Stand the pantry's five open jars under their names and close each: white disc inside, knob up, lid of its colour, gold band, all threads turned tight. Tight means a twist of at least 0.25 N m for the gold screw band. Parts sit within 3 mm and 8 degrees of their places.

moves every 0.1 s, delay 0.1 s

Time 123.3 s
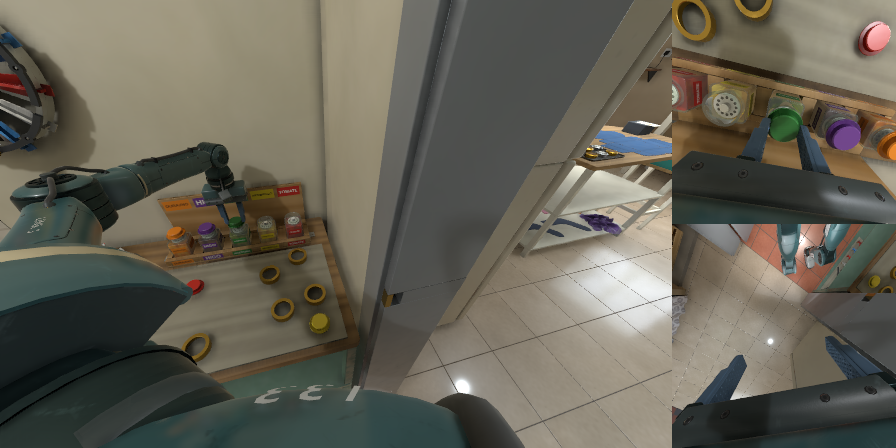C540 R588527273500600500412500548110e609488203 L418615391500600500403500475038e399549319 E529540

L500503500
hold
hold
hold
L500500500500500500510
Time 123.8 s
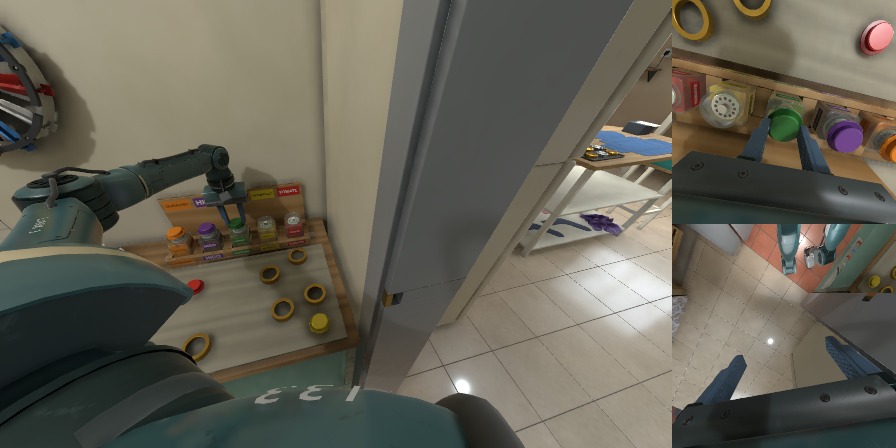C540 R588527273500600500412500548110e609488203 L418616391500600500403500475038e399549319 E529540

L500500500500500500508
hold
hold
L502495498
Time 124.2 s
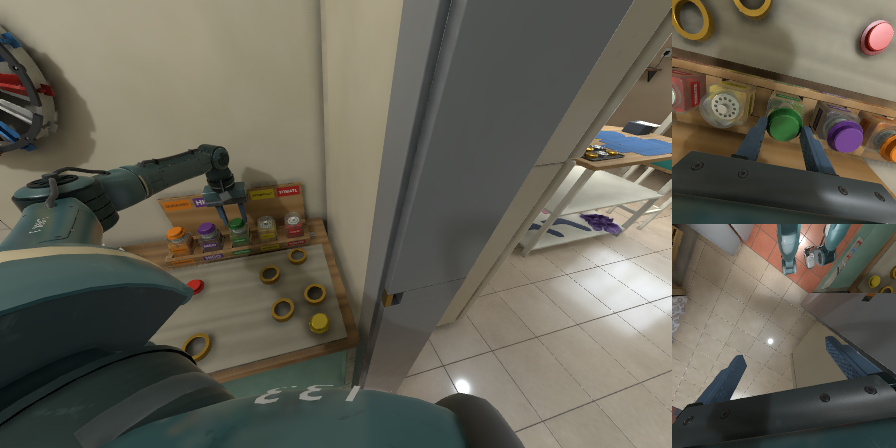C540 R588527273500600500412500548110e609488203 L418616391500600500403500475046e399549319 E529540

L504484496
L510480489
L520486480
L529497471
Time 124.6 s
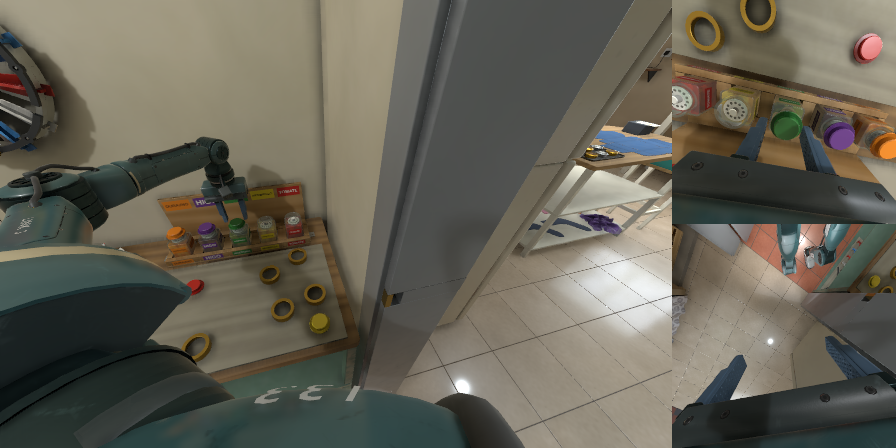C540 R588527273500600500412500548110e609488203 L421610387500600500403500475046e397547317 E529540

L535506464
L539511461
L539512460
L539513460
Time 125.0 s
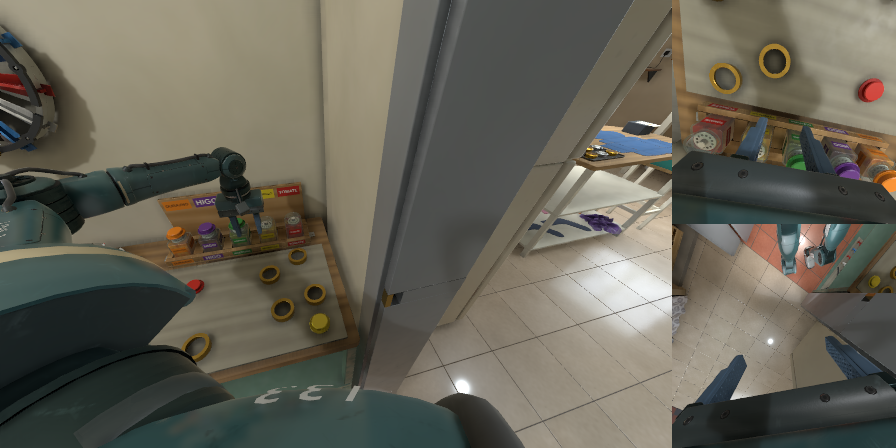C540 R588527273500600500412500548110e609488203 L437612372500600501403500475046e392546312 E529540

L539514460
L539514461
L540513461500500500500e509505509
L540513460
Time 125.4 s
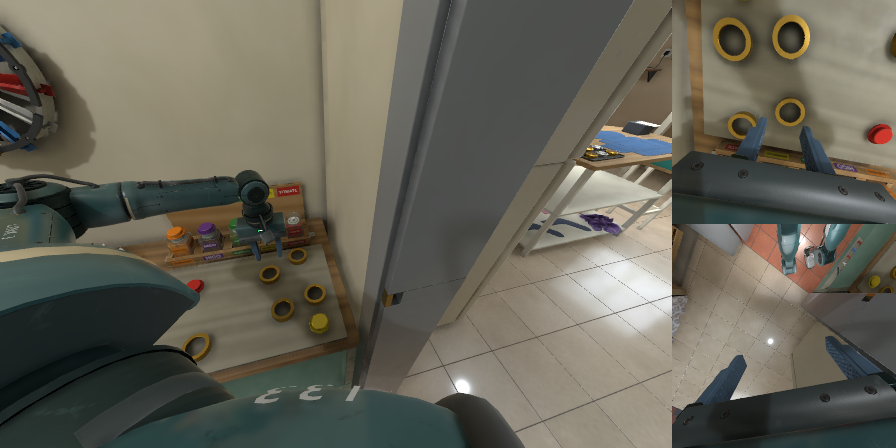C540 R588527273500600500412500548110e609488203 L455618354500600500403500475046e393548312 E529540

L539512460
L539514460
L540513461
L538513462
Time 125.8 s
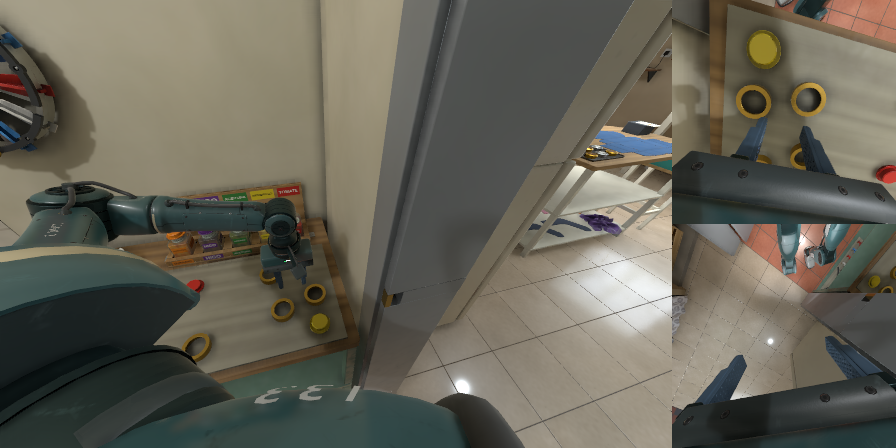C540 R588527273500600500412500548110e609488203 L473624336500600500403500475046e399553318 E529540

L537515463
L530515469
L520513480e520513508
L510510489
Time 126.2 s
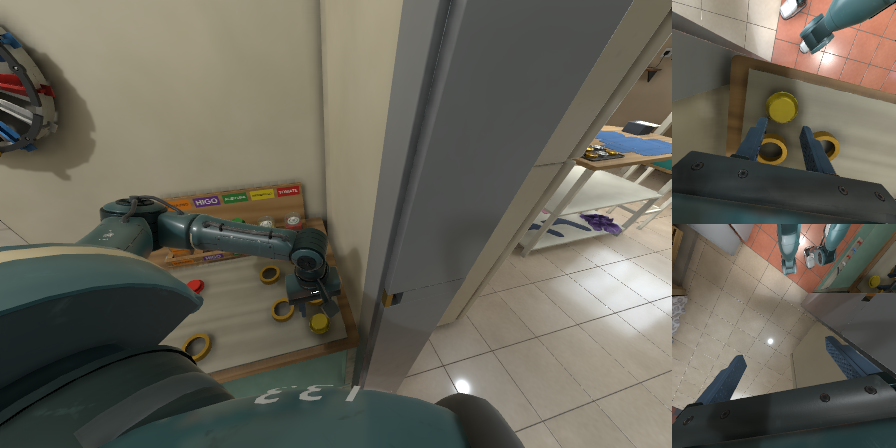C540 R588527273500600500412500548110e609488203 L487630321500600500403500475046e412563325 E529540

L504505497
hold
hold
hold
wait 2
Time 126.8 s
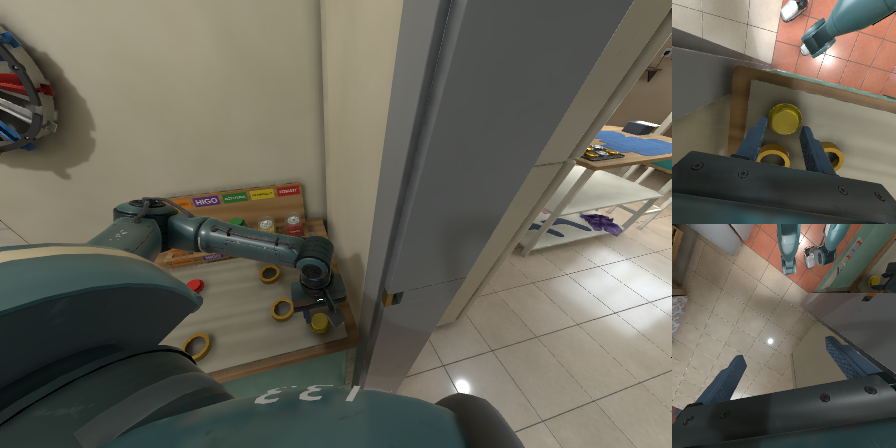C540 R588527273500600500412500548110e609488203 L489632320500600500403500475046e415565326 E529540

hold
L499507499
L499514498
L499514499
L500511500
